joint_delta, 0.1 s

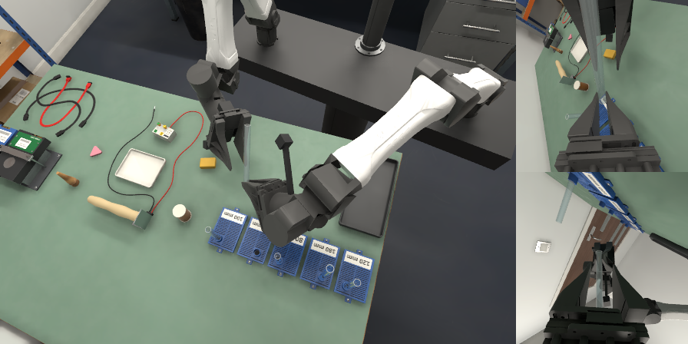R joints 8 28 135 -68 41 -26, 507 -117 123, 53 84 -5, -79 47 -39, 38. L joints 23 59 50 40 47 89, 541 -64 132, 8 -78 -62, -77 34 -53, 13. Camera 711 137 731, -31 -30 -90, -51 85 -10

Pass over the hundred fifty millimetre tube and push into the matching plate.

R501501501484492497499 L501500498485490525495
